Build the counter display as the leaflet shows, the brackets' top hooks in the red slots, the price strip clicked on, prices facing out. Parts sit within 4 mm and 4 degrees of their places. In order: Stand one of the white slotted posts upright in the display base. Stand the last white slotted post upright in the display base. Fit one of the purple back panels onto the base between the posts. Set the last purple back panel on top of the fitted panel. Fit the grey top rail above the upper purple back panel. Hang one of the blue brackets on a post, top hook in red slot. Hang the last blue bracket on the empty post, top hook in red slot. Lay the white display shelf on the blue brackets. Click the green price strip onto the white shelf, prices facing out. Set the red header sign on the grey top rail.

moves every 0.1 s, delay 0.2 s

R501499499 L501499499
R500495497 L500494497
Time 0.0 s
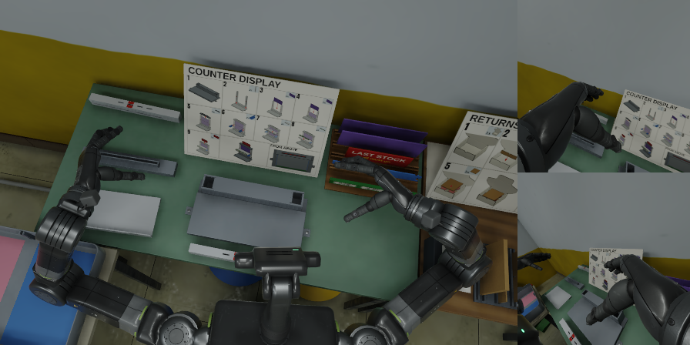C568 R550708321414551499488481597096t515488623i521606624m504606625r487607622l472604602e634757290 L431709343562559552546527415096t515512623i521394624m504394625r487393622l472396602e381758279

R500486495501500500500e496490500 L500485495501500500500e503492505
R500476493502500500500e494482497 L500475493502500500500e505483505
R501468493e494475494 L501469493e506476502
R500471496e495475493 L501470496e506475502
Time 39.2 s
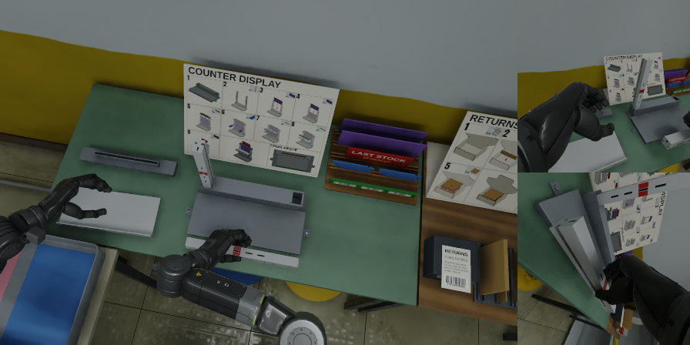C568 R490769299563576487520501598018t515534626i523567628m505568627r488573622l473576609e526724246 L411733323565575510487524404037t515479625i521427625m504427625r488427622l472424609e333742242

Re487470492
Re488478493
hold
hold
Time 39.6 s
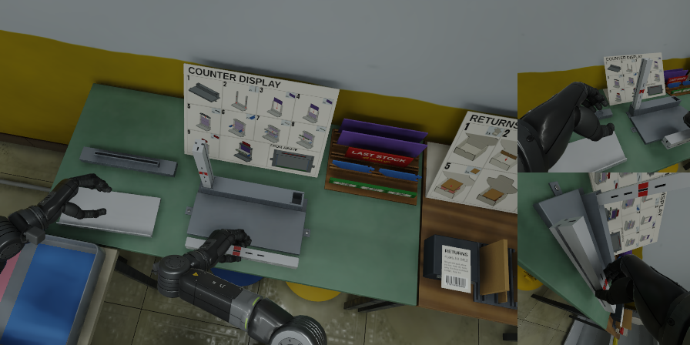C568 R490769299563576487520501598018t515534626i523567628m505568627r488573622l473576609e523711243 L411732323565575511487524404037t515479625i521427625m504427625r488427622l472424609e333742242

hold
hold
R502494499503502501500
R504490500505504503500e507504501
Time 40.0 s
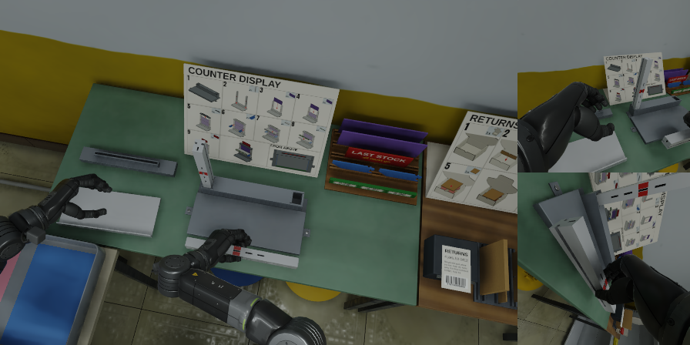C568 R490769299563577487520501598018t515534626i523567628m505568627r488573622l473576609e521709242 L411733324565575510487524404037t515479625i521427625m504427625r488427622l472424609e333742242

R506487502508506505500e510509502
R508486504510507506500e514511502
R510482506512509507500e513509501
R512481507512510508500
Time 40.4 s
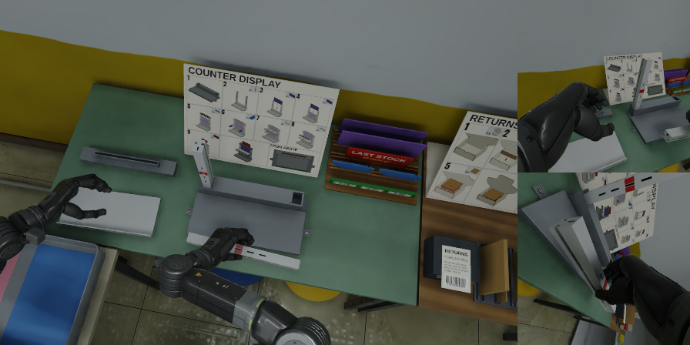C568 R492765300557581490527492596018t515534626i523567628m505568627r488573622l473576609e526711242 L411733323565575511487524404037t515479625i521427625m504427625r488427622l472424609e333742243

R513480509513511509500
R513483509514511509500
R513483510514511509500
R514483510514511509500
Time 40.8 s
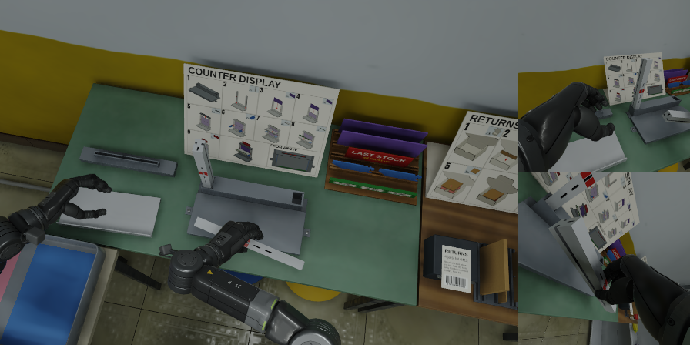C568 R496759304547588497541481589018t515534626i523567628m505568627r488573622l473576609e530712241 L411733323565575511487524404037t515479625i521427625m504427625r488427622l472424609e333742242

R514483510513511509500e506494496
R515483510513511509500e504492496
R514483509513511508500e505495496
R514484509514511508500e505500498
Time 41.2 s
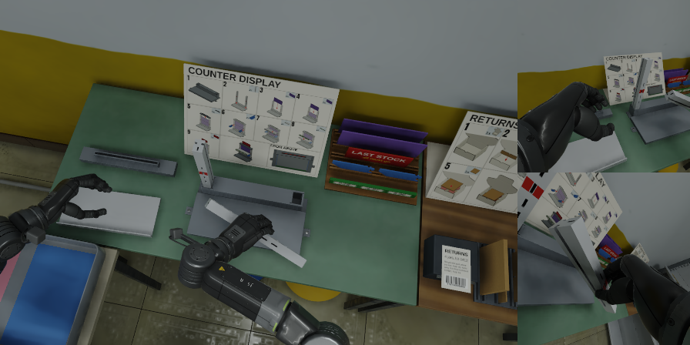C568 R501753309536593508558472577018t515534626i523567628m505568627r488573622l473576609e535711240 L411733323565575511487524404037t515479625i521427625m504427625r488427622l472424609e333742242

R514485510514511509500e507502498
R515485510514511509500e506501498
R515485510514511509500e503501500
R515485510513511509500e503500499
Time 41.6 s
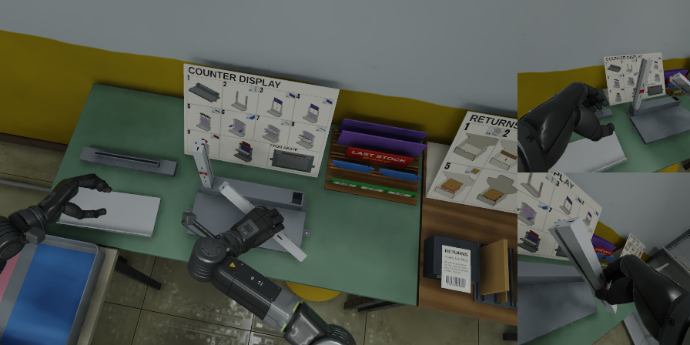C568 R508747315525594523574466558018t515534626i523567628m505568627r488573622l473576609e539710238 L411733323565575511487524404037t515479625i521427625m504427625r488427622l472424609e333742242

R514486510513511509500
R514485510514511509500
R514487510514511509500
R516487511514512509500
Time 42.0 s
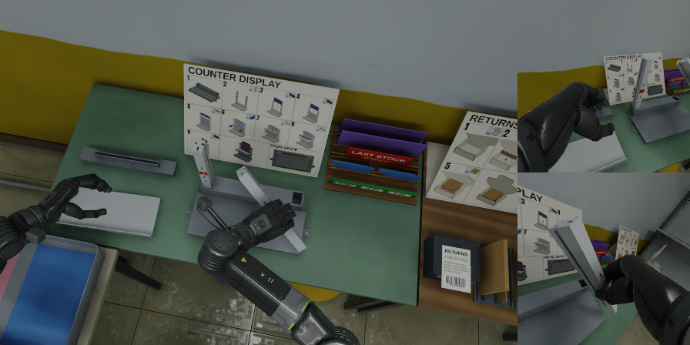C568 R513741320518591537586467539018t515534626i523567628m505568627r488573622l473576609e541710237 L411733323565575511487524404037t515479625i521427625m504427625r488427622l472424609e333742242

R515488510513511508500
R515488510514511508500
R514489511514511509500
R515489511514511509500
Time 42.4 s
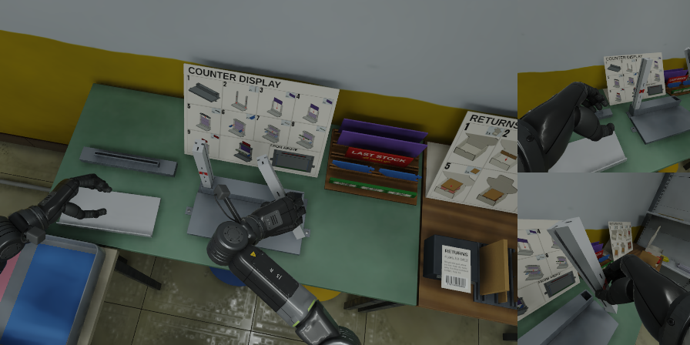C568 R519737326514584552595473518018t514534626i523567628m505568627r488573622l473576609e542712238 L411733323565575511487524404037t515479625i521427625m504427625r488427622l472424609e333742242

R515490512514511509500
R515491512514511509500
R515494512513511509500e495504503
R515496511513511508500
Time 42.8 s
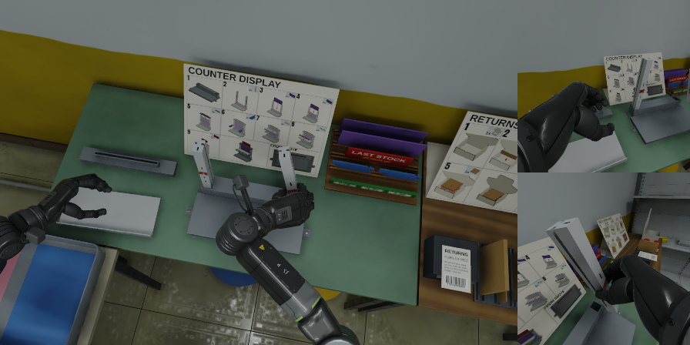C568 R525733332513574565599484498018t514534626i523567628m505568627r488573622l473576609e541715239 L411733323565575511487524404037t515479625i521427625m504427625r488427622l472424609e333742242

R512501508512509507500
R508507505510508506500
R506507503508506505500
R503504501506504504500
